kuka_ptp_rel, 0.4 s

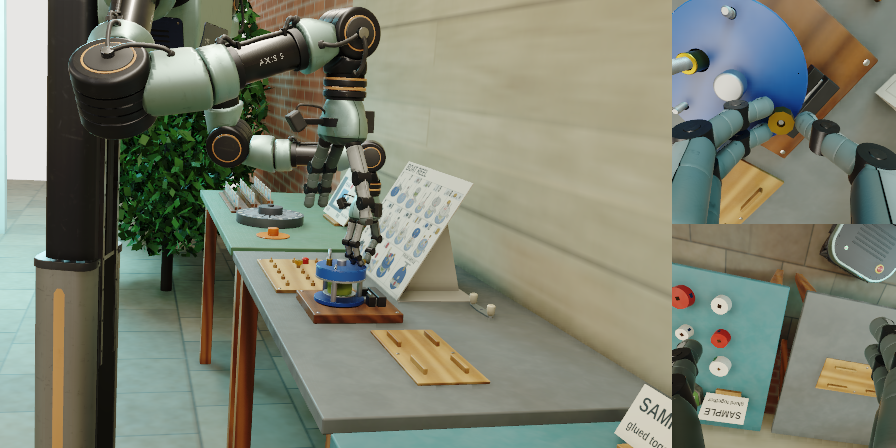R joints 0 54 125 59 -108 -91, 384 -371 349, 3 0 -100, -50 87 -1, 126, tips 0 -75 146, 12 74 147, -12 74 147. L joints 2 13 92 13 -94 -130, 430 317 126, 0 0 -100, 65 76 0, 17, tips 0 18 146, 12 -16 147, -12 -17 147. Torso joints 930. Base. Camera 407 -1477 519, -2 98 -18, 100 4 7

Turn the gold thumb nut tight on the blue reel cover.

L: PTP_REL {A1 -0.24, A2 0.22, A3 0.25, A4 0.31, A5 -0.04, A6 49.91}
L: GRIP(19.7)
L: SET_middle({middle_x 0.0, middle_y -1.5, middle_z 0.0})
